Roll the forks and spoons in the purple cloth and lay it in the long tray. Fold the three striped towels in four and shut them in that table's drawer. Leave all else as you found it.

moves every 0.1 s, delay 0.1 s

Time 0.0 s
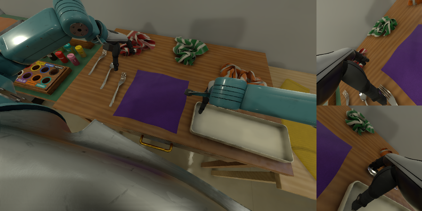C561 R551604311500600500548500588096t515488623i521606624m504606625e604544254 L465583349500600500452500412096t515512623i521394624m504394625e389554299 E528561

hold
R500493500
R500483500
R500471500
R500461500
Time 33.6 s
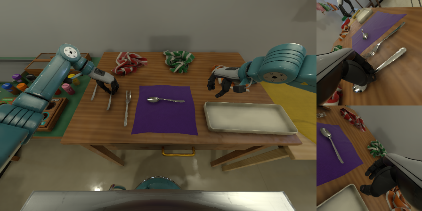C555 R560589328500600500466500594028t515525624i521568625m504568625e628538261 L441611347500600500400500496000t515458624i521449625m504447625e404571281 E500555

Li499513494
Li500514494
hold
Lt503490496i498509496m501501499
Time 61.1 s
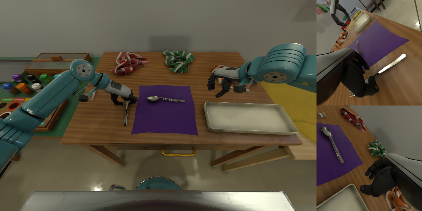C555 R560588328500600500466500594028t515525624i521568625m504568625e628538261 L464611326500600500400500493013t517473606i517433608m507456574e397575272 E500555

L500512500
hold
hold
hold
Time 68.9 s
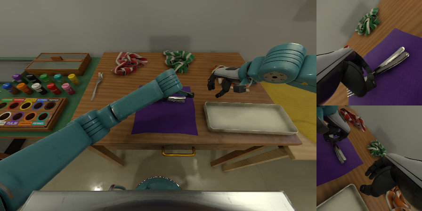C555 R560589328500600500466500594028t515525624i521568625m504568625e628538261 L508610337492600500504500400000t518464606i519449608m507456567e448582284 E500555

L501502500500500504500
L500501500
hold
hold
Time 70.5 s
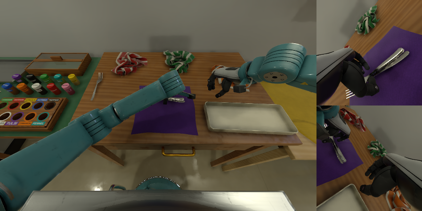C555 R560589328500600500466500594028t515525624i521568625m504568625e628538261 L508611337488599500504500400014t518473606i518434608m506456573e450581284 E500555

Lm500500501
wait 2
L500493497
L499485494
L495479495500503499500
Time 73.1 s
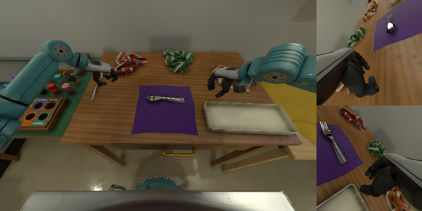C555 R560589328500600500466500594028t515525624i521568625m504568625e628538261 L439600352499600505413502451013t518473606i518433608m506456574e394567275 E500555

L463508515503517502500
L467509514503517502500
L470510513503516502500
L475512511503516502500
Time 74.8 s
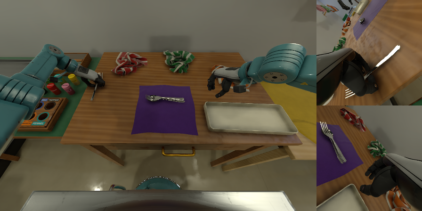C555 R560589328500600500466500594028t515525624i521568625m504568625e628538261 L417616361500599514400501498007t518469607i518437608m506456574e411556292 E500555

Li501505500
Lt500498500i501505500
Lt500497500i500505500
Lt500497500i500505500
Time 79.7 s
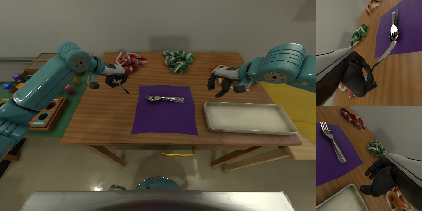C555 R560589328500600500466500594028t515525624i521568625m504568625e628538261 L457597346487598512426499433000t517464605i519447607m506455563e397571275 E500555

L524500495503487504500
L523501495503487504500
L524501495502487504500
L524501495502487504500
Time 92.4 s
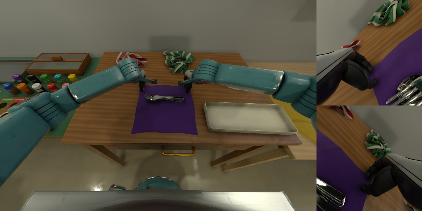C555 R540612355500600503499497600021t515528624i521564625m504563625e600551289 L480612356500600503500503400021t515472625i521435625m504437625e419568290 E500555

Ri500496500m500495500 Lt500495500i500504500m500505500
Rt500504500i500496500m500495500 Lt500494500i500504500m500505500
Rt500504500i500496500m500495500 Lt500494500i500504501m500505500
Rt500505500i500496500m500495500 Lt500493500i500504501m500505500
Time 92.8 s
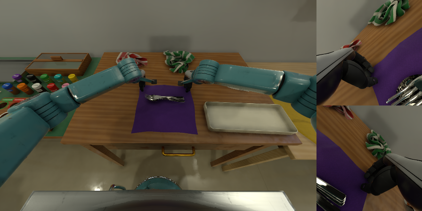C555 R540612355500600504499496600013t515530624i521560625m504557625e600551289 L480612356500600503500503400012t515468625i521440625m504443626e419568290 E500555

Rt500505500i500496500m500495500 Lt500493499i500505500m500505500
Rt500506500i500495500m500494500 Lt500492499i500508499m500506500
Rt500506500i500495500m500494500 Lt500492499i500507499m500506499
Rt500507500i500495500m500495500 Li500506499
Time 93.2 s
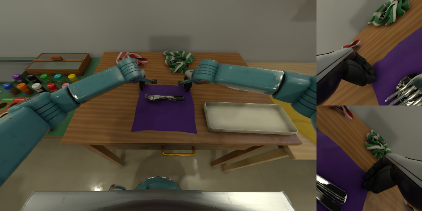C555 R539612355500600504499496600003t515535625i521554625m504551626e600551289 L480612356500600503500503400000t515462625i521447626m504450626e419568290 E500555

Rt500507500i500495500 Lt500494500i500505499m500503500
Rt500507500i500495499 Lt500493499i500505499
Rt500508499 Lt500493499
Lt501487495i499508497m500504497
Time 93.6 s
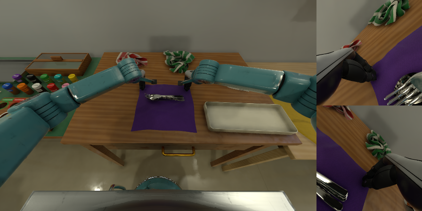C555 R539611355500600504499496600000t515539626i521549625m504547626e600551289 L480612356500600503500503400000t515460626i521449626m504453626e419568290 E500555

Rt502514495i499493497m501496498 Lt502478491i498514494m501507496
Rt503524490i498486494m501493496 Lt503470486i497518491m501509494
Rt504530486i498482491m501490494 Lt503472487m501508495
hold
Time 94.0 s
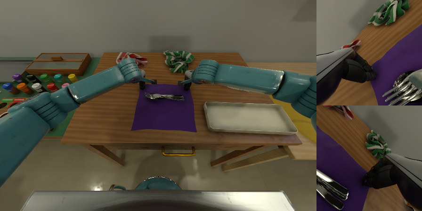C555 R539612355500600504499496600000t514542625i522546624m504546625e600551289 L480612356500600503500503400000t515457625i522451625m505454625e419568290 E500555

Ri496484492
Li496517492
hold
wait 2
R501499501t503524489i497486493m498493496 L499498501t503477490i497515493m500506497
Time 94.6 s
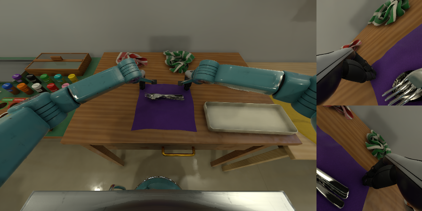C555 R540612355500600504499496600000t515542625i522548625m507546625e600551289 L480612356500600503500503400000t515456625i522450626m505455624e419568290 E500555

R501495502t501508496i499499499m498504499 L499495502t501493496i499500499m500493500
R500495504498500500500t501488499i500518502m499517501 L500494504498500500500t500515500i498484501m499480501
R500497505496500500500t502481501i500521501m499528503 L500497505496500500500t500520501i497477501m499476501
R499499505495500500500t501480501i500520501m500521501 L500499505496500500500i499481500m499484501
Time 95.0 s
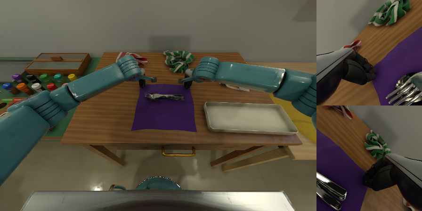C555 R540610356500600502499498600003t515539624i522557626m504556625e600550289 L480610357500600501500501400004t516461624i522442626m505442625e419567290 E500555

R500500504t500486500i499512499m500511499 L501500504497500500500t499514500i499489499m499489500
R500500502
R500500501499500500500 L500500501499500500500
Lm500499500
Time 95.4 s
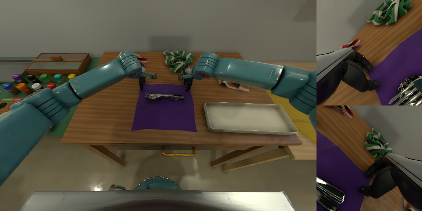C555 R540610357500600498499502600036t516522624i521573625m504573626e598549290 L480610358500600498500498400037t515479625i521427625m504427625e421566291 E500555

hold
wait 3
R500501500 L500502500
R500503500 L500503500
R500505500 L500504500
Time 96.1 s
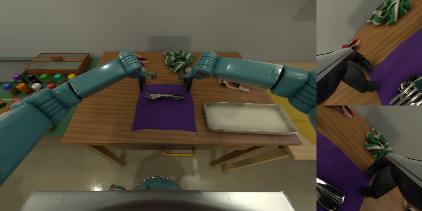C555 R540610357500600497499503600037t515521624i521573625m504573625e598549290 L480610358500600497500497400038t515480624i521427625m504427625e421566291 E500555

R500505500 L500505500
R500504500 L500505500
R500504500
Rm500501500 L500503500
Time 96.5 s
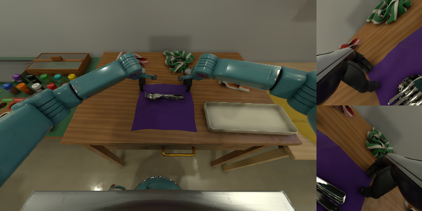C555 R540612357500600497500503600037t515521624i521573625m504573625e598550290 L480612359500600498500498400038t515480624i521427625m504427625e421567291 E500555

hold
hold
R500503498t500505500i500495500m500495500 L500503498t500494500i500505500m500505500
R500503496t500510500i500490500m500490500 L500503497t500489500i500511500m500511500
R501503496t500505500i500497500m500498500 L500503496t501496499i500502500m500501500
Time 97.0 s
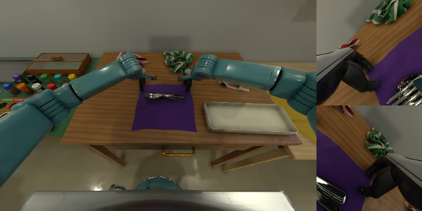C555 R540612357500600498500502600032t516523624i521571625m504570625e598550290 L480612358500600498500498400033t515477624i521428625m504430625e421567291 E500555

R501503496t500499500i500499500m500499500 L499503496t501488497i500508498m500503499
R500503496t500502500i500496500m500496500 L499503496t502479494i500514496m500506498
R500503495i500496500m500495500 L499503496t502476492i499518495m500509498
R501503495i500495500 L500502496
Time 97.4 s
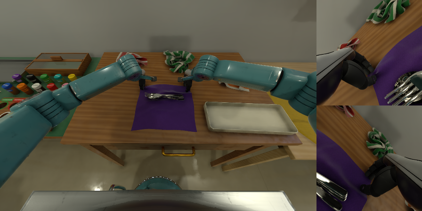C555 R539612356500600498499502600023t516527624i521566625m504565625e599550290 L480612357500600498500498400005t516459621i521441623m504437623e420568291 E500555

R501503496i500498500 L500501497t501490496i500508498m500505499
R501503497t500510497i500493498m500496499 Lt501494498i500507498m500503500
Rt499500500i500499500m500499500 Lt501499500i500504499
Rt500502500i500498500m500499500 Lt500502502i500502500m500500501
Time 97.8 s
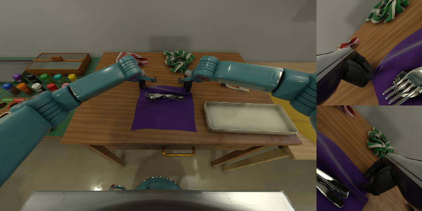C555 R540612354500600498499502600011t516534623i521560624m504561625e599550289 L480612356500600497500497400000t516452618i521445623m504443623e420568290 E500555

Rt501507498i500495499m500498499 Lt500505503i500500501m500499501
Rt500499500i500502500m500501500 Lt500506503i500499501
Rt500497501i500504501m500502501 Lt500505503m500499501
Ri500507502 Lt500505502i500497501
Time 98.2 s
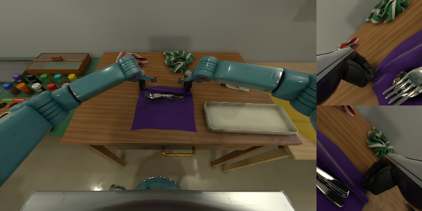C555 R540612354500600497499503600009t516535623i521558624m504560624e599550289 L480612356500600497500497400000t515457622i521445623m504442624e420568290 E500555

Ri500506502m500503501 Lm500499501
Ri500506502m500503501
Lt500502501
Lt500502501i500497501
Rt500497500i501508501m500504501 Lt500502501
R500503499t500492500i501514500m500510500
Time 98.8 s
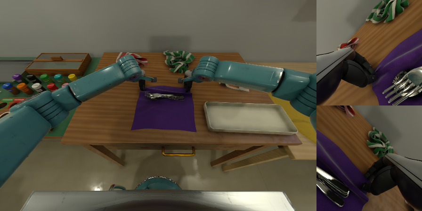C555 R540612354500600498499502600016t515532624i521562625m504563625e599550289 L480612356500600497500497400004t515462624i521444624m504442624e420568291 E500555

R500503498t500489500i501519500m500514500
R501503497i500516500m500513500 L500502500i500498501m500499501
R501503496i500512500m500509500 Lt500502500
R501503496i500506500
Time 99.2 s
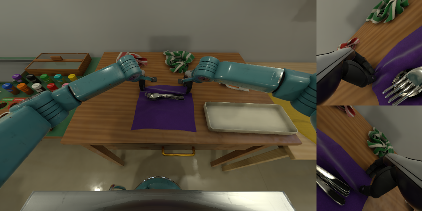C555 R540612354500600498499502600039t515522624i522577625m504575625e600550289 L480612356500600497500497400005t515462624i521443624m504442624e420568291 E500555

R501503497t500501500i500506500m500504500
R501503497t500508499i500495500m500497500
R500503496t501516497i499487499m500493499
Rt502523493i499481497m500489498
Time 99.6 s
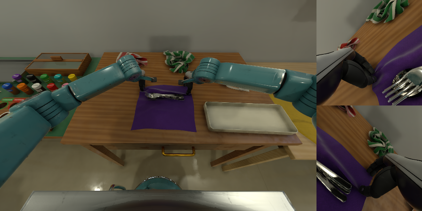C555 R540612352500600498499502600041t516524624i521582625m504580625e601550289 L480612356500600497500497400007t515464624i521443624m504442625e420568290 E500555

Rt501517495
Rt499483504i501503502m500501502
Ri501509503
Ri501509502m500505502
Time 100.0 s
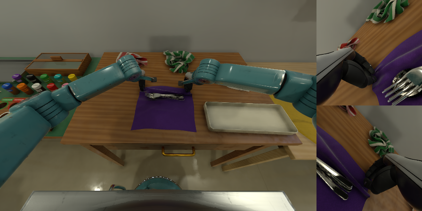C555 R540612351500600497499503600012t516540620i521565623m504570623e601550288 L480612356500600497500497400007t515464624i521443624m504442625e420568290 E500555

R501503500501500500500i500507501m500504501
R501504500503500500500i500506501
R501504499503500500500m500503501
Rm500502501
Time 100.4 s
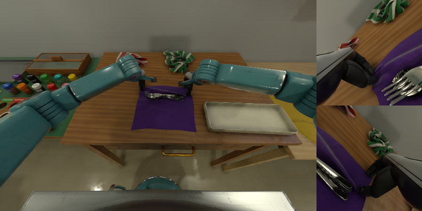C555 R540612352500600500499500600038t515521625i521573625m504574625e601550288 L480612356500600498500498400007t515464624i521443624m504442625e420568291 E500555

Rt500499500
Ri500501500
hold
R500504501t500504500i500494500m500495500 Lt501495499i500501500m500501500
R501504502 Lt502487496i500506498m500503499
R501504502t500505500i500493500m500494500 Lt503479492i500512496m500506498
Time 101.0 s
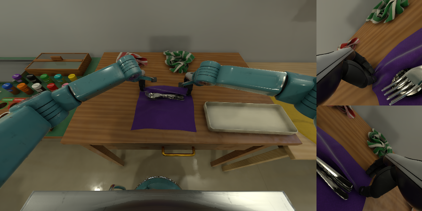C555 R540612351500600501499499600038t515521624i521574626m504574626e601551288 L480612356500600498500498400006t515463624i521443624m504442625e420568291 E500555

R501504502t500505500i500493500m500494500 L500502500500500500500t502480491i499512495m500506497
R501504503t500505500i500493500m500494500 Li499511495m500505498
R501504503t500505500i500493500m500494500
R501504503t500505500i500492500m500494500
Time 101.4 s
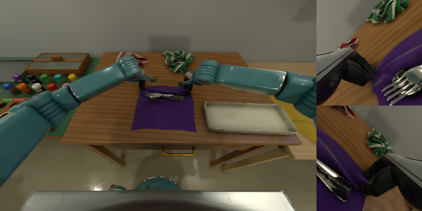C555 R540612352500600501499499600025t515525625i521566626m504566626e601551288 L480612356500600498500498400000t514452620i521446624m504447623e420568290 E500555

Rt500505500i500492500m500494500 L500501501501500500500t504486494i499512495
R500504502t500505500i500492499m500494500 Lm501504499
R500504502t500506500i500492499m500494500
R500504502t500506499i500493499m500494499 L500502500t504485493i499513494
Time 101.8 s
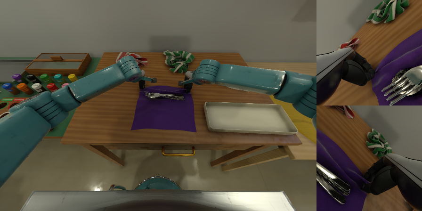C555 R540612353500600501500499600012t515530625i521557626m504558626e601551288 L480612356500600499500499400000t514452621i521446624m504447623e419568290 E500555

R501504503t500507499i500494499m500494499 Lm500504498
R501504504t500507500i500495499m500495500
Ri500496499m500495500
R500504503t500507499m500495500
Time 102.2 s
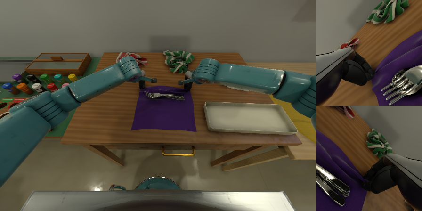C555 R540612354500600501499499600001t515534625i521550625m504551625e600551289 L480612356500600499500499400000t514452621i519446624m504448623e419568290 E500555

R501504502t500510499
Rt501510497m500499499 L500502501500500500500
Rt502520494i499491497m500495497
Rt503529488i498485493m501491495
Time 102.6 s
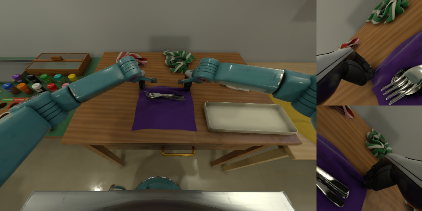C555 R540611355500600501499499600000t515536626i522549625m504549626e600550289 L480612356500600499500499400000t514452621i519446624m504448623e419568290 E500555

Rt503531487i497482492m501490495
hold
hold
hold
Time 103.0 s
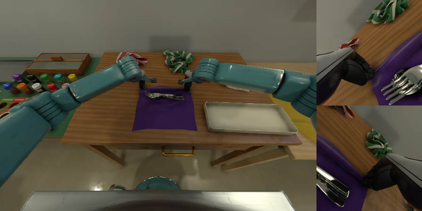C555 R540612355500600501499499600000t515537626i521548625m504547625e600550289 L480612356500600499500499400000t514452621i519446624m504448623e419568290 E500555

R501502500 L500500500
R501500500 L500498500
R501496499 L500494499
R500493498 L500491498
R500490497502500500500 L500491497502500500500i501514494
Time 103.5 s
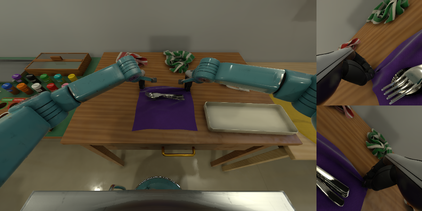C555 R540611354500600501499499600000t515537626i521548625m504547625e600550288 L480611355500600499500499400000t514452621i519446624m504448623e419568290 E500555

R500491496503500500500 L500492496504500500500
R500491495503500500500 L500492495504500500500t501505504i501501502m500502502e494497499
R500492495503500500500 L500492495504500500500e494496499
R500494496503500500500 L500493496503500500500i499504500
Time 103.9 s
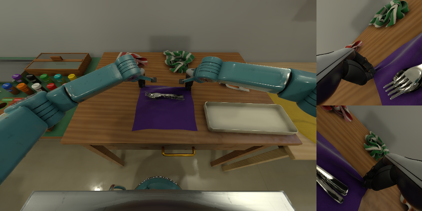C555 R540607353500600504499496600000t515537626i521548625m504547625e602549288 L480607354500600503500503400000t515453622i523446625m504448624e417567290 E500555

R500497497 L500496497502500500500t501494498i499508497m500503499
R500499499 Lt501498499i499504498m500501499
Li499503499m500501499
Lt501497499i499504499
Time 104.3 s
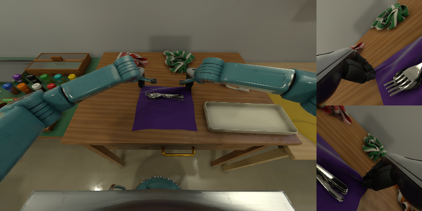C555 R540606352500600507499493600000t515537626i521548625m504547625e603548287 L480605353500600507500507400000t514456624i521447625m504450625e416567289 E500555

Lt501497499
L501500501499500500500t501502500i500500499m500497500
L502501502497500500500t500514501i500490501m500489501
L503502503496500500500t501520501i501480500m499479501
L503502503496500500500t500521500i500484500m500484500
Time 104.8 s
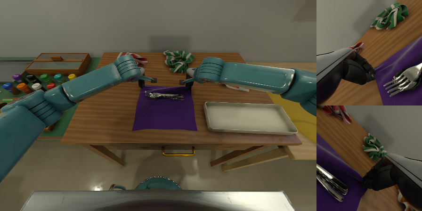C555 R540606352500600507499493600000t515537626i521548625m504547625e603548287 L481606353500600505500505400000t515460624i521445626m504446625e417567290 E500555

L502501503i500488499m501487499
hold
hold
hold
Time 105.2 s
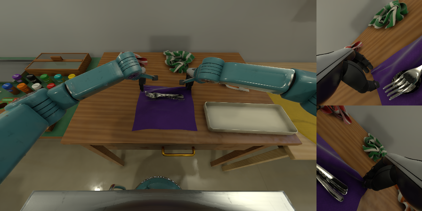C555 R540606352500600507499493600000t515537626i521548625m504547625e603548287 L481606354500600501500501400038t515480624i521427625m504427625e418566291 E500555

hold
hold
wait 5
L500502501
L500504502
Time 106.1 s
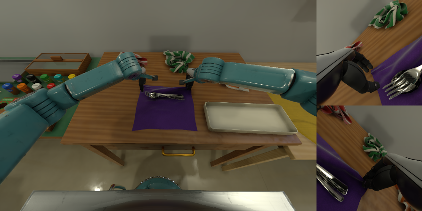C555 R540606352500600507499493600000t515537626i521548625m504547625e603548287 L481606354500600501500501400040t515481624i521426625m504426625e418566291 E500555

L501506502
L501507502
L500508502
L500508501
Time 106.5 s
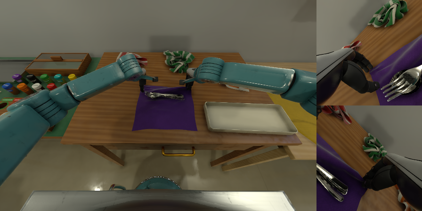C555 R540606352500600507499493600000t515537626i521548625m504547625e603548287 L481609355500600501500501400040t515481624i521426625m504426625e419567291 E500555

L500508501
L501508500
L501506500
L500504500
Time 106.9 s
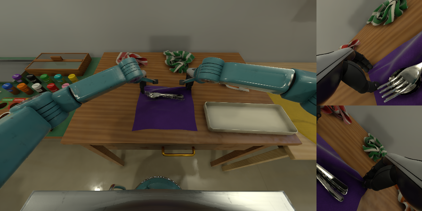C555 R540606352500600507499493600000t515537626i521548625m504547625e603548287 L482612355500600501500501400040t514481624i521426625m504426625e420568290 E500555

Lt501500500
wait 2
Lt501495500i500505500m500504500
L500504499
Li500505500m500504500
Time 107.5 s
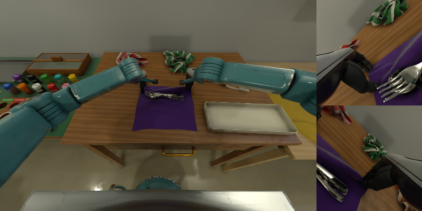C555 R540606352500600507499493600000t515537626i521548625m504547625e603549287 L482612355500600501500501400037t515480624i521428625m504428625e420569290 E500555

Lt501496500i500505500m500504500
Lt501496500i500505500m500504500
L499504500t501496500i500505500m500504500
Lt501495500i500505500m500504500
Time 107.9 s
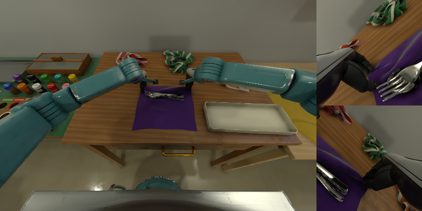C555 R540606352500600507499493600000t515537626i521548625m504547625e603549287 L482612355500600501500501400030t515478624i521434625m505433625e420569290 E500555

Li500505500m500504500
Lt500495500i500505500m500504500
Lt500494500i500505500m500504500
Lt500494500i500505500m500504500
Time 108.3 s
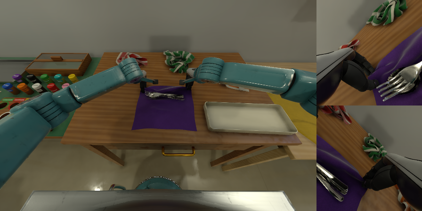C555 R540606352500600507499493600000t515537626i521548625m504547625e603549287 L482612355501600501500501400022t515475625i521440626m505438625e420569290 E500555

Lt500493500i500506500m500504501
Lt500492500i500506500m500504501
Lt501492500i500506500m500505500
Lt501491499i500506499m500506499
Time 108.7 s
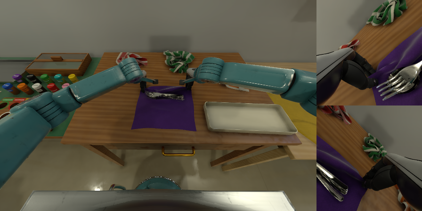C555 R540606352500600507499493600000t515537626i521548625m504547625e603549287 L482612355501600501500501400012t514472625i521447626m505443626e420569290 E500555

Lt501490499i500506499m500506500
Lt500490499m500505500
Lt500491499m500505500
Lm500505500
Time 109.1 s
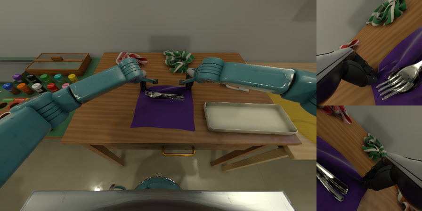C555 R540606352500600507499493600000t515537626i521548625m504547625e603549287 L482612355501600501500501400000t515466626i522452625m505450626e420569290 E500555

Lt501485495i499507497m500504498
Lt503475491i498513494m500506496
Lt504467486i497518491m500508494
hold
Lm501506497
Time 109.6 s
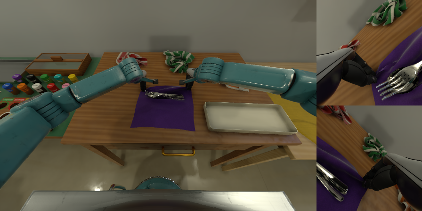C555 R540606352500600507499493600000t515537626i521548625m504547625e603548287 L482612355501600501500501400000t513466626i520453624m504454624e420569290 E500555

L498505499
hold
hold
hold
